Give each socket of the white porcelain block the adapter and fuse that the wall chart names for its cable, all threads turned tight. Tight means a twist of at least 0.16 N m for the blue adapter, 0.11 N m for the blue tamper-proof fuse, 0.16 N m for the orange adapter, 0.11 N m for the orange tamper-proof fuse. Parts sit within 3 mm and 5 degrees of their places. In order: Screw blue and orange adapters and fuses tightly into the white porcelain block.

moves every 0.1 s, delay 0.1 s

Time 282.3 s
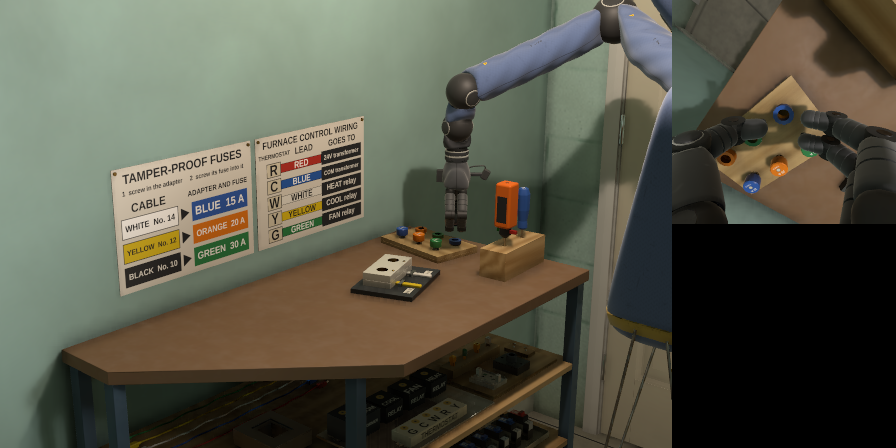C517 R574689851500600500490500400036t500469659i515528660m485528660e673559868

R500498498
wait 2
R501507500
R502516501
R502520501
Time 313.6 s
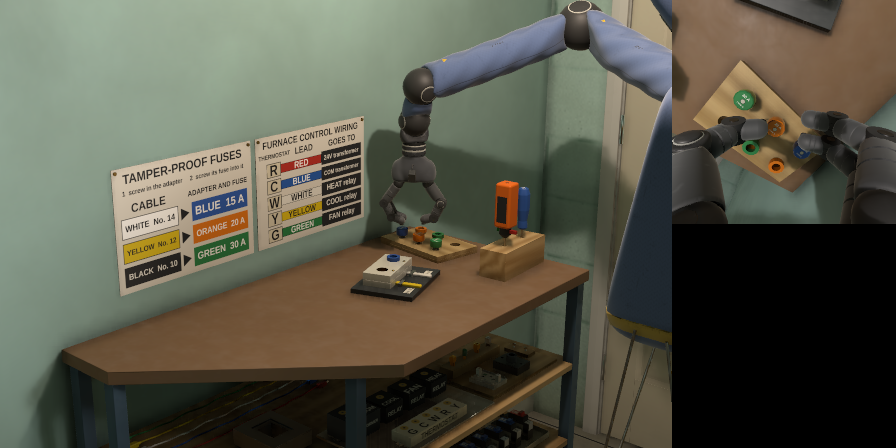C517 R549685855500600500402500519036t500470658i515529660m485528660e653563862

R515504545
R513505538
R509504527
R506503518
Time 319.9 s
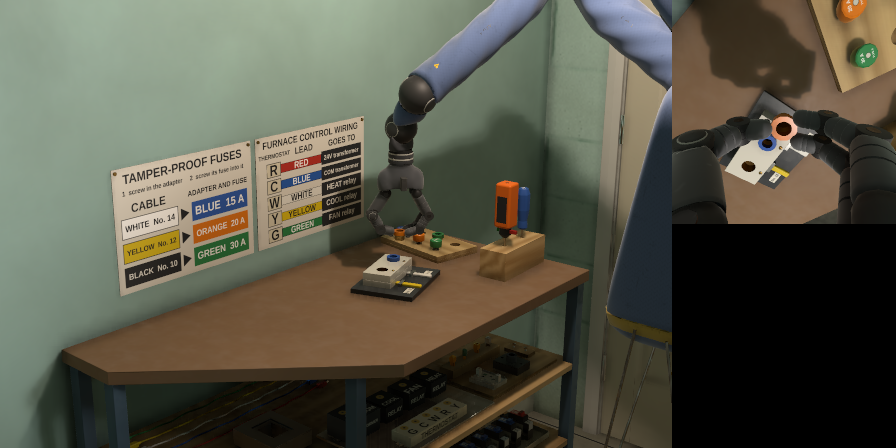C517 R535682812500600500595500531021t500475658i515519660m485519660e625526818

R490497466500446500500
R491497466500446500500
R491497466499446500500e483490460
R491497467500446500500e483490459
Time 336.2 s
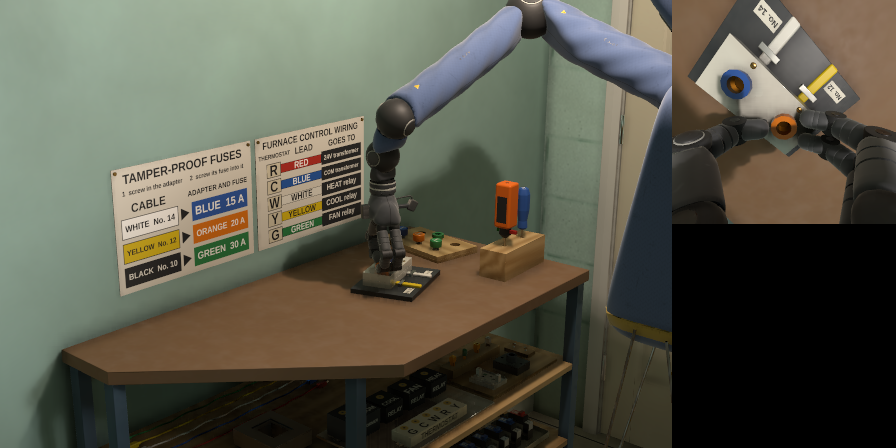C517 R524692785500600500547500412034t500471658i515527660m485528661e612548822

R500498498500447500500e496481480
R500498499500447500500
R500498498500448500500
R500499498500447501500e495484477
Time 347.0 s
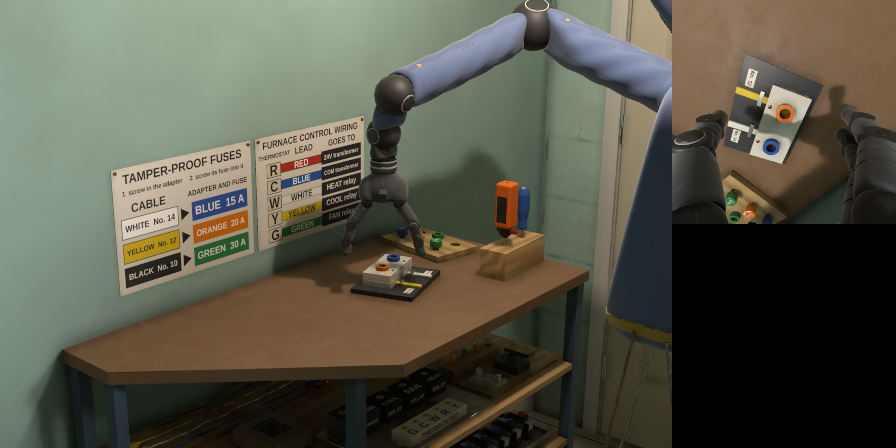C517 R525680784500600500401500512152t500411678i515587679m485587679e616559834

R502499505500498500500t500510500i500492500m500491500
R504499515500494500500t500512500i500488500m500487500
R506499526500489500500t500511499i500488500m500488500
R507499533500484500500t500508499i500490499m500489499
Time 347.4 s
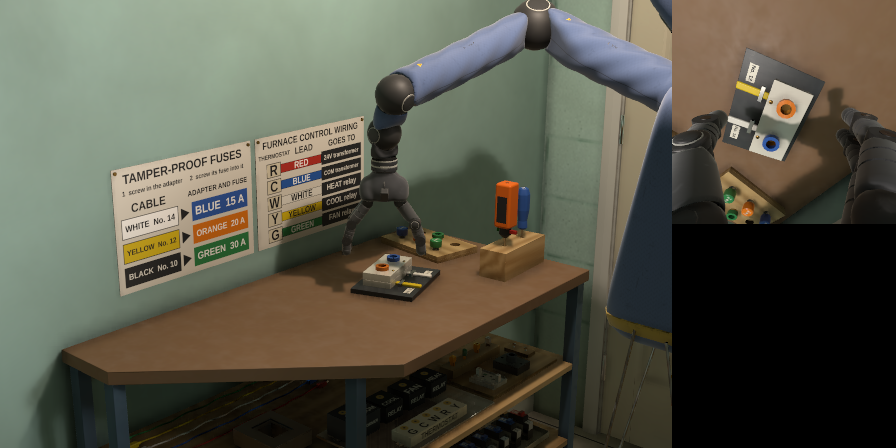C517 R526680789500600500400500506137t500419677i515580679m485579678e620558837

R508499537500481500500t500507500i500489500m500488500e516493511
R507499538501480500500t500506500i500489500m500488500e516492510
R508498539501481500500t500506500i500488500m500487500e515493510
R508499539500481500500t500507500i500488500m500488500e515495510
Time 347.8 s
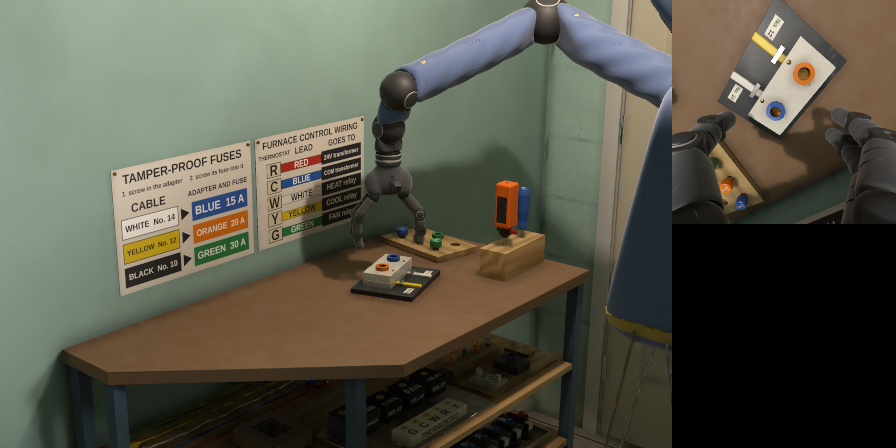C517 R529680806500600500403500478117t500427677i515567678m485565678e627555842

R508499539500481500500t500508500i500488500m500488500
R508499539501481500500t500508500i500488500m500488500
R507498538501480500500t500509500i500488500m500488500
R507498538500480500500t500509500i500488500m500488500e511495506
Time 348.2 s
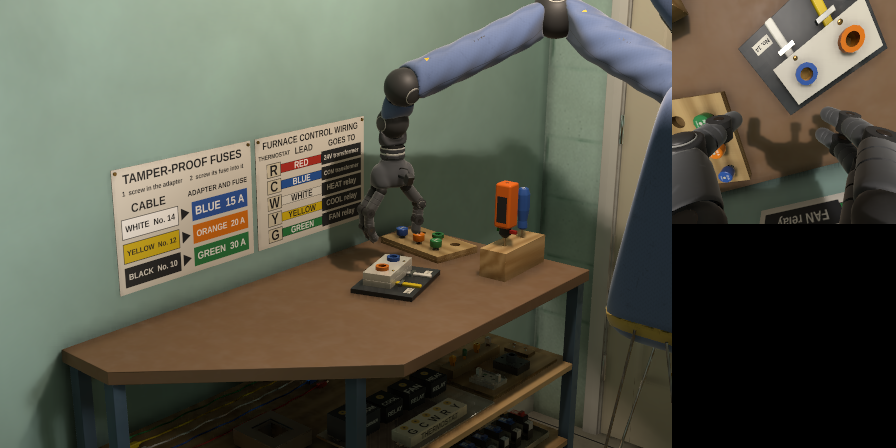C517 R532680823500600500413500450094t500436677i515553678m485551678e634552845

R508499538500481500500t500510500i500488500m500488500e511495505
R509499539501481500500t500510500i500488500m500488500e510496505
R508499539501481501500t500510500i500488500m500488500e510503509
R507498538501481501500t500511500i500488500m500490500e511511513
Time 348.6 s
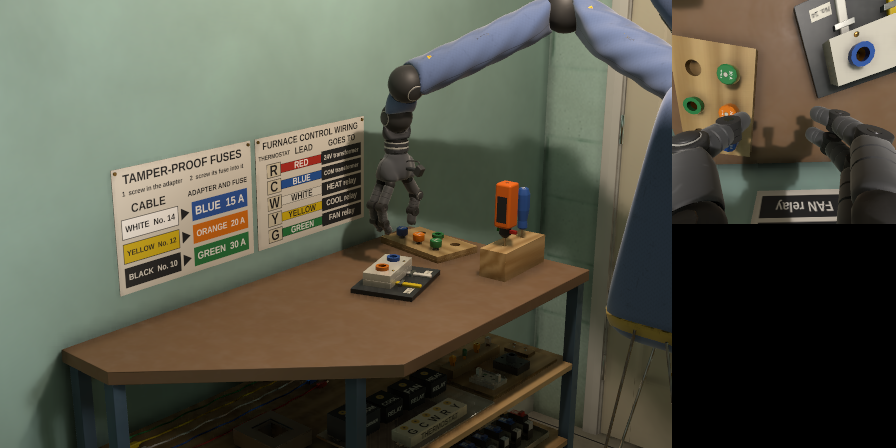C517 R536680840500600500431500427068t500448677i515539678m485537678e639550848

R508500538501480500500t500512500i500495500m500495500e510516514
R508500539501480500500t500512500i500495500m500496500e509517514
R508500537501481500500t500513500i500497500e506512510
R508502534501481500500t500502499e504514509
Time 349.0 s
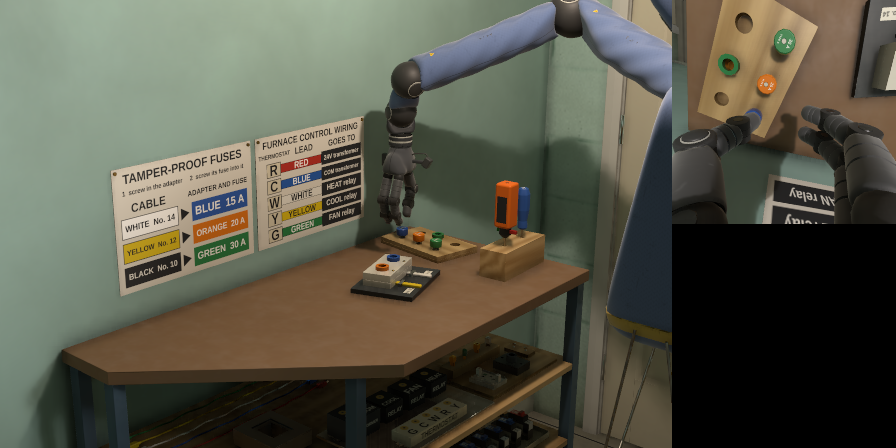C517 R539680857499600500455499410046t500461677i515531678m485530678e644555854

R505504525501482500500t500509497i500491498m500492498e502515508
R503508514501487500500t500503500i500499500m500499500
R502508506501492500500t500511498i500494498m500494498
Rt500500501i500504501m500504501
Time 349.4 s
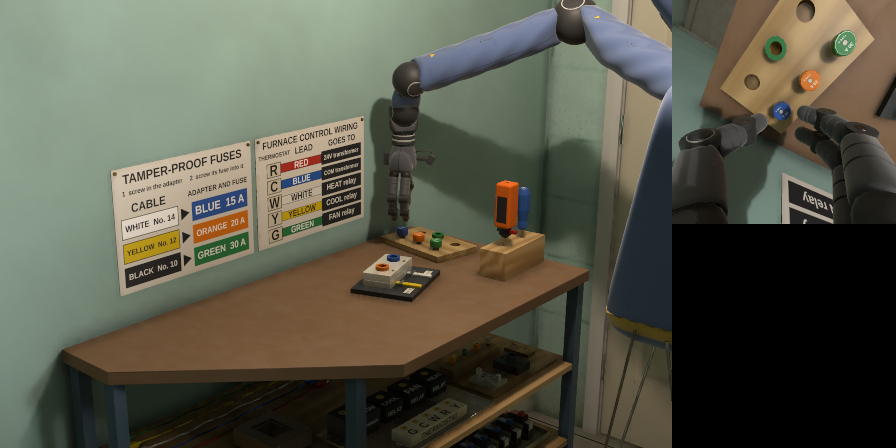C517 R541684867500600500477500403034t500469676i515525677m485525677e645559856

R500498499500499500500t500500501
Ri500504501
hold
R500503499
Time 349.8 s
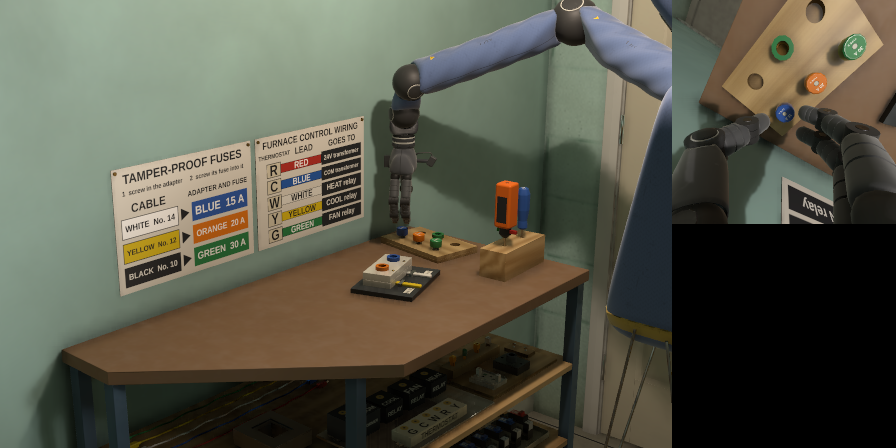C517 R541684868500600500479500402036t500470677i515528678m485528678e645559856

R499509499
R499514499
R500515498
R501513498
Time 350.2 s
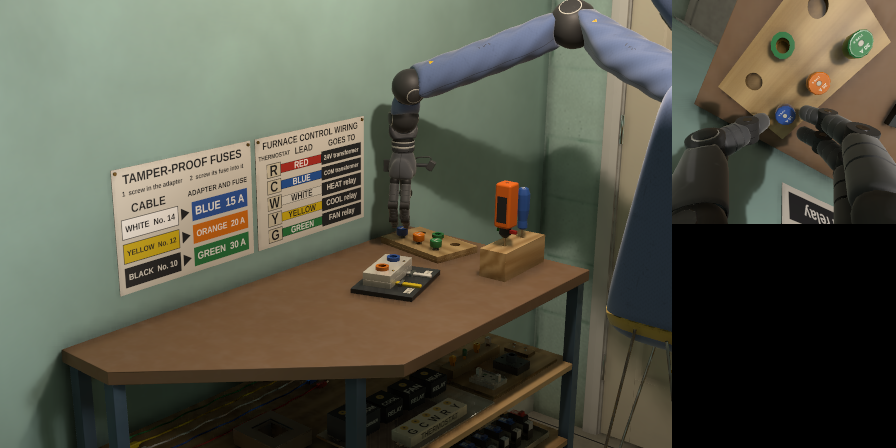C517 R541689868500600500479500402036t500470677i515528678m485528678e644562857

R501510498e497516504
R500506499e497514503
R500503499501500500500e497509501
hold
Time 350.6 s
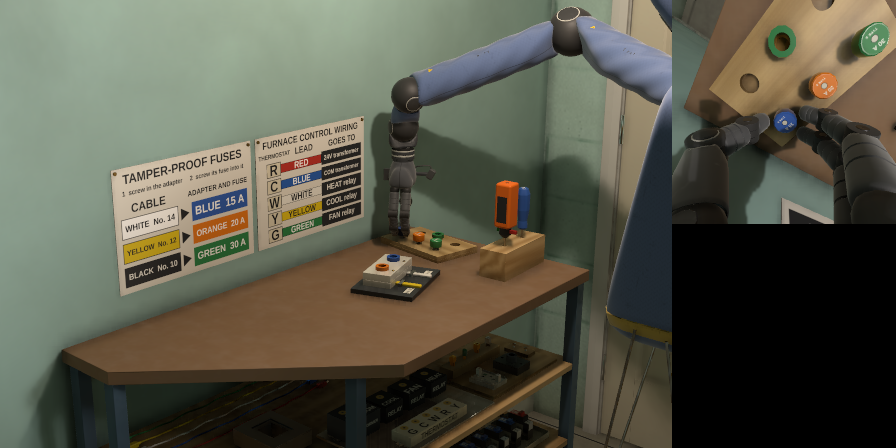C517 R541693868500600500479500402036t500470677i515528678m485528678e644566858

hold
hold
Rt500506500i500495500m500495500
hold
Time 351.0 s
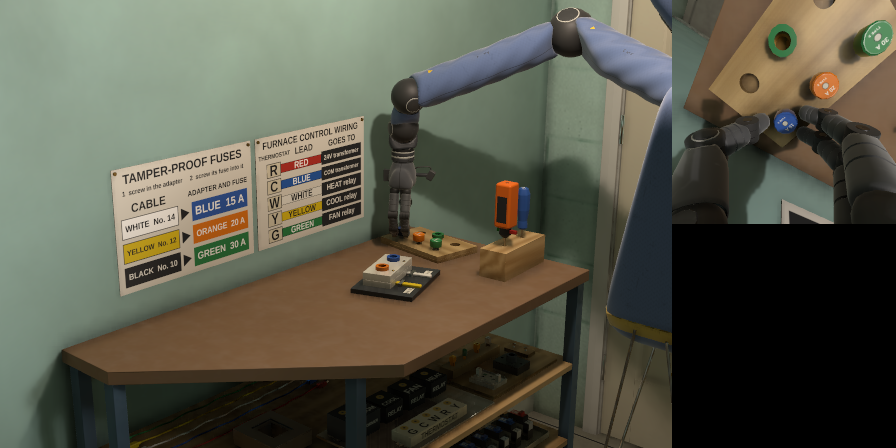C517 R541693868500600500479500402032t500472677i515527678m485527678e644566858

Ri500495500
Rt500506500i500495500m500495500
Rt500505500i500495500m500495500
Rt500502500i500495500
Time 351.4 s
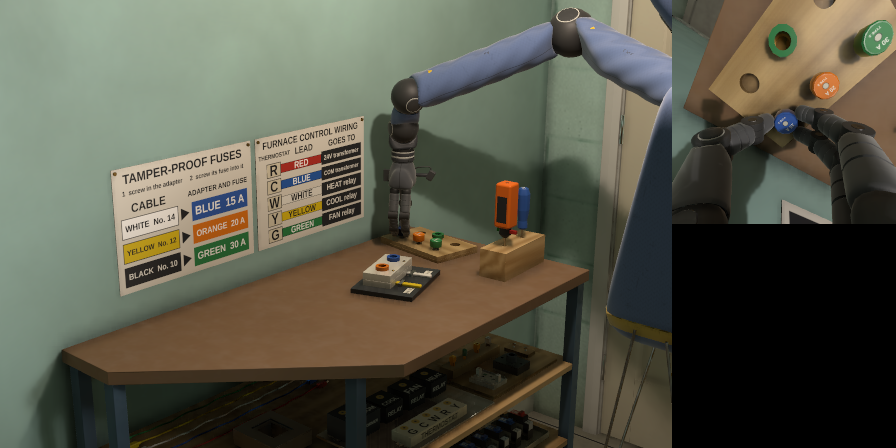C517 R541693868500600500479500402022t500477677i515522679m485522678e644566858

Rt500502500i500499500m500499500
Rt500506498i500497499m500498499
Rt500510496i500494497m500495498
Rt500512495i500492497m500493497
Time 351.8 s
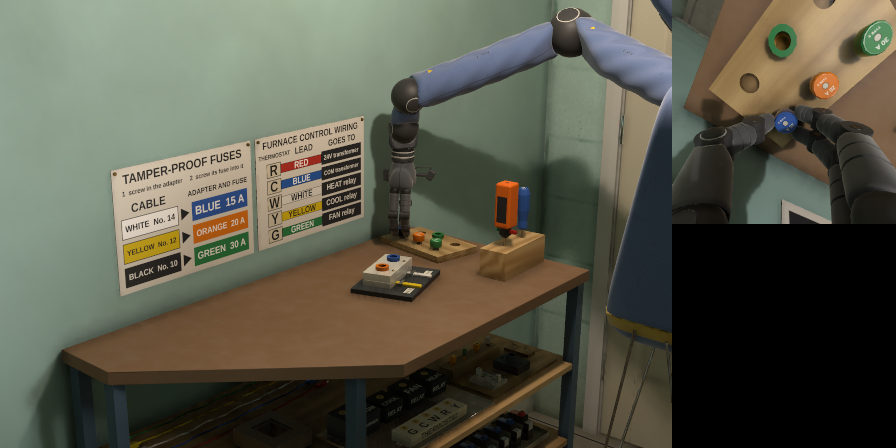C517 R541693868500600500479500402021t500478677i515522678m485521678e644566858

hold
R501497499t500510497i500491498m500492498
R501494498i500491497
R500489498
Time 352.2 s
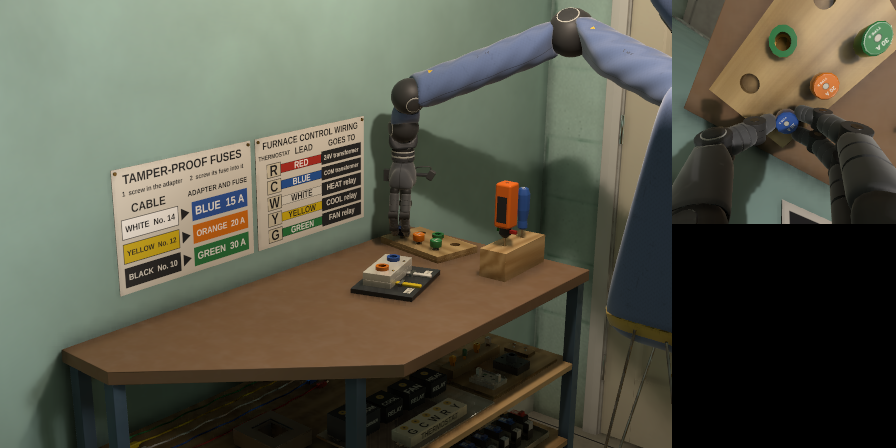C517 R541692868500600500479500402020t500479677i515522678m485521678e644566858

R500481498
R500471499
R499465495500494500500
R499463487500483500500
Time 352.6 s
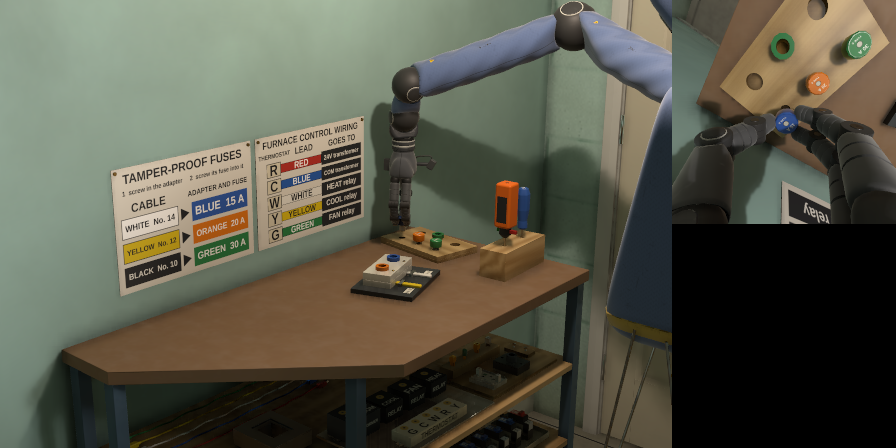C517 R541682867500600500482500402020t500479677i515522678m485521678e646560857

R498471476500469499500e495473485
R497483466500456499500e490474482
R496492460500448499500e488478482
R496497458500445500500e488480482
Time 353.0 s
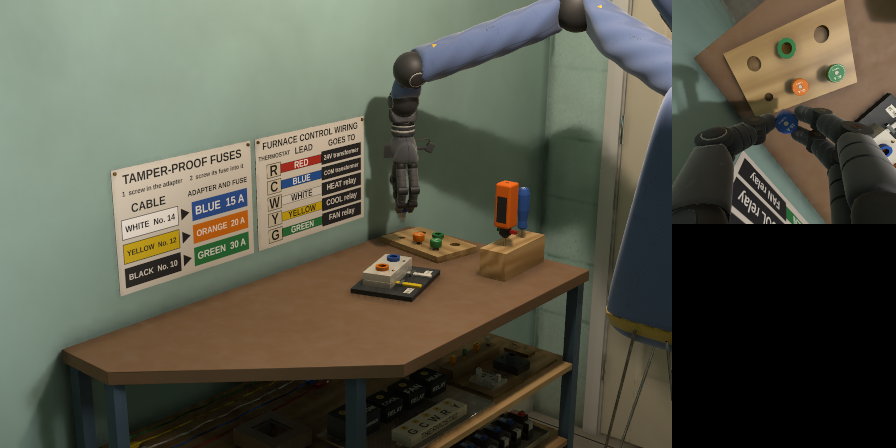C517 R540674854500600500541500409020t500479677i515522678m485521678e644548850

R496499458500445500500e488480481
R496499457500445500500e486481479
R496498458499445500500e486482478
R496498458499445500500e486482476
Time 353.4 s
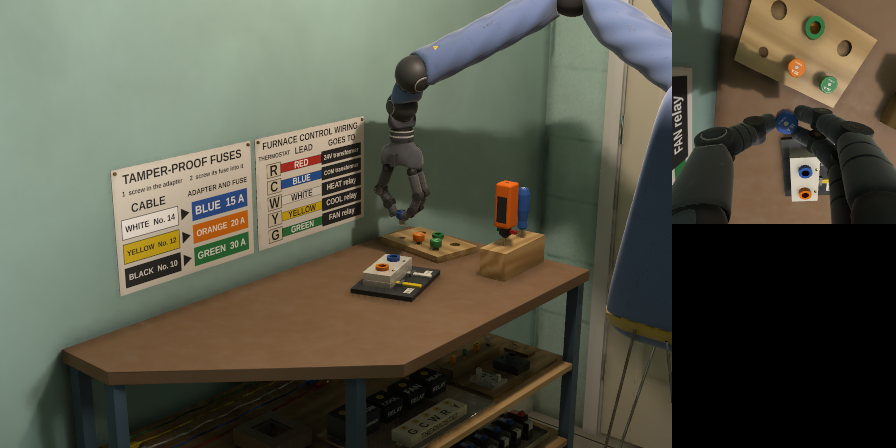C517 R538674837500600500595500468020t500479677i515522678m485521678e639538841

R496498458500445500500e485481474
R497498458500445500500e484481473
R496498458499445500500e484482472
R496498458499445500500
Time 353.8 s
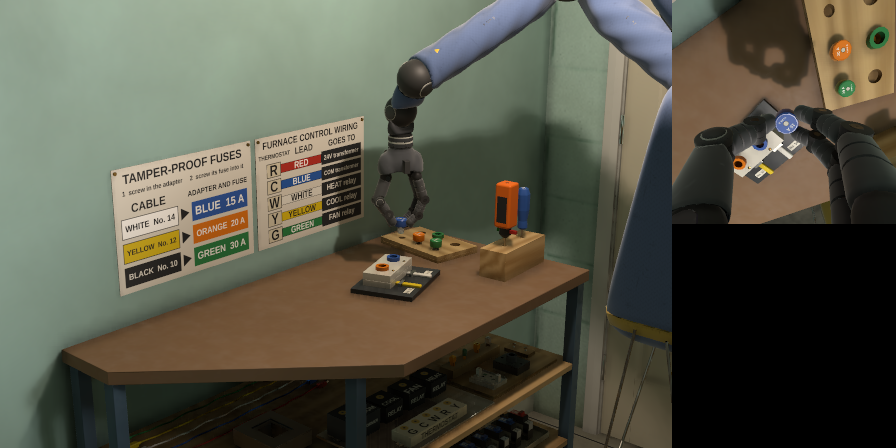C517 R536674819500600500588500548020t500479677i515522678m485521678e632528828

R496499459500445500500
R497498462500445500500
R498499468499452500500e489491478
R498499476499463500500e494503496
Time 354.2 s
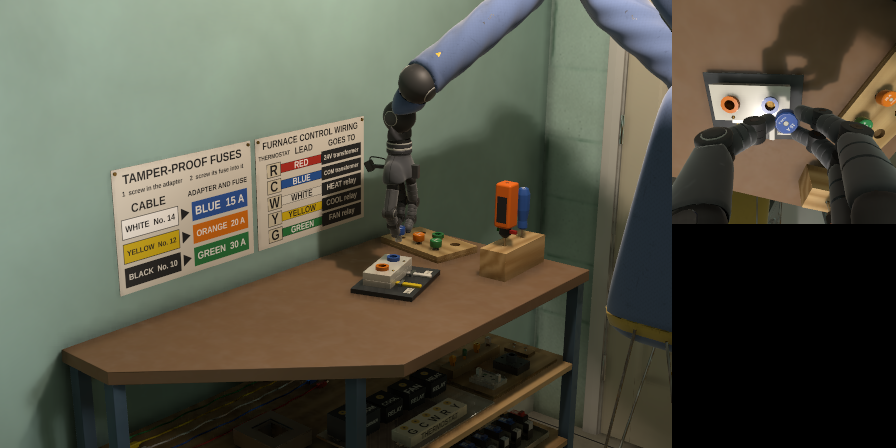C517 R535674802500600501522499598020t500479677i515522678m485521678e627521815

R499499486499476500500e497509507
Re499508507
R500499498
R500499497500500500500
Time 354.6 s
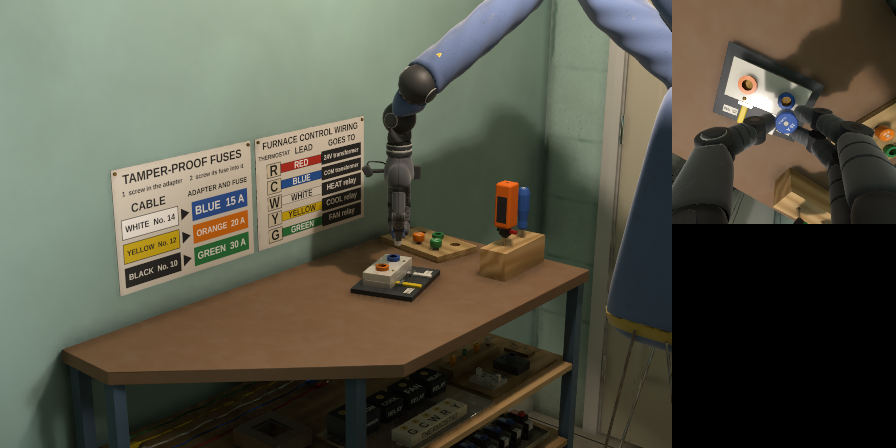C517 R534674800500600500507500600020t500479677i515522678m485521678e626523816

hold
R497503498e495510506
R493512500e491522514
R492518501e490529518
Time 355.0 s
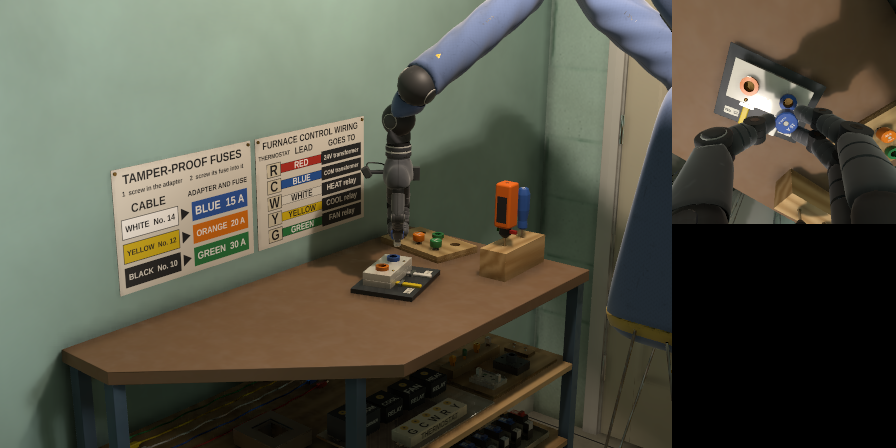C517 R533678800500600500507500600020t500479677i515522678m485521678e625527819

R495517500e492529519
R498513499e495525518
R500509498e497520515
R501507498e497515510
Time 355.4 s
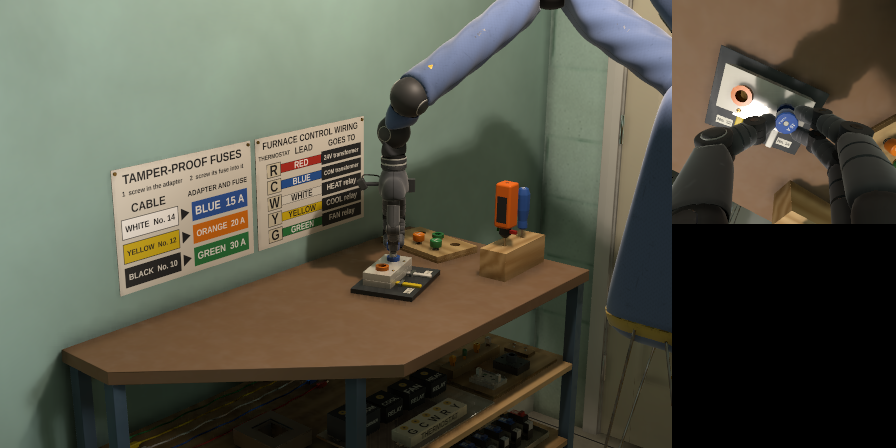C517 R532683801500600500507500600020t500479677i515522678m485521678e623536826

hold
hold
hold
R500499498500508500500
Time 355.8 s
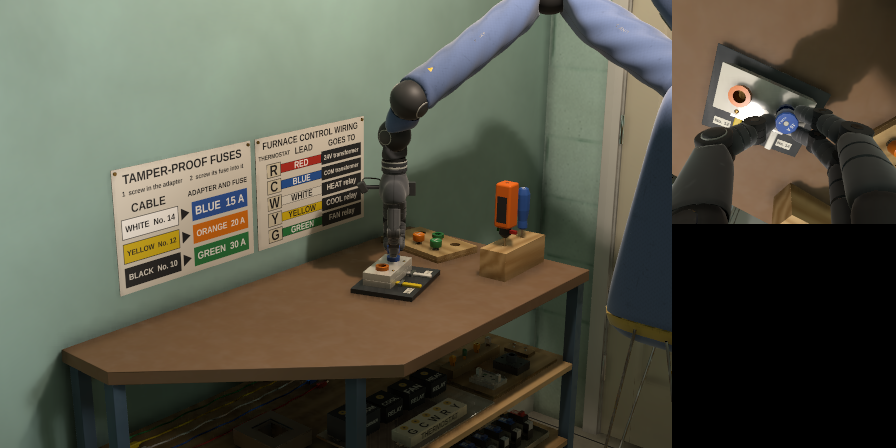C517 R532684800500600500508500600020t500479677i515522678m485521678e623538827

R499499498500519500500
R499499498500533500500
R499499498500545500500
R499499498500550500500
